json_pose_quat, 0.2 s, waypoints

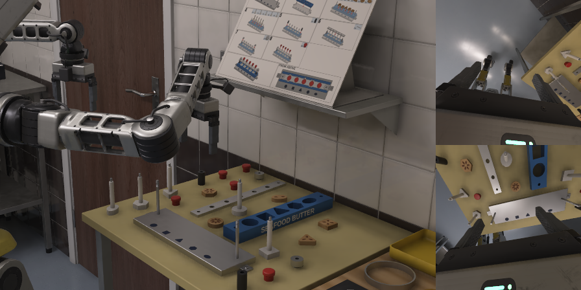R 314 -483 221, 0 0 -100, -42 -91 0, 110. L 401 -48 248, 0 0 -100, 0 -100 0, 110. Base. Camera -1106 -1205 757, 86 40 -32, 43 -90 0
{"right": {"position": [0.314, -0.483, 0.221], "rotation": [0.002, -0.976, 0.218, -0.001], "gripper": 0.110}, "left": {"position": [0.401, -0.048, 0.248], "rotation": [0.000, 1.000, 0.001, 0.000], "gripper": 0.110}, "base": [0.000, 0.000, 0.000]}

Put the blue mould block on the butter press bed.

{"right": {"position": [0.314, -0.483, 0.222], "rotation": [0.002, -0.975, 0.222, 0.000]}}
